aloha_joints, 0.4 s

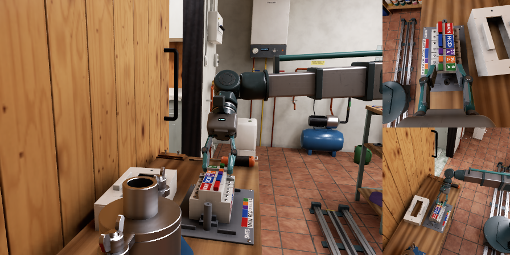R joints -8 86 100 100 42 -82 93, 701 245 76, 0 67 -74, 100 0 0, 43. Torso joints 602. Camera 629 918 309, 19 -96 -21, -98 -20 2
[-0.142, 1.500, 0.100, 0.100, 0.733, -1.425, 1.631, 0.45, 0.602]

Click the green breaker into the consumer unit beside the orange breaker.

[-0.144, 1.466, 0.102, 0.102, 0.735, -1.400, 1.612, 0.34, 0.602]
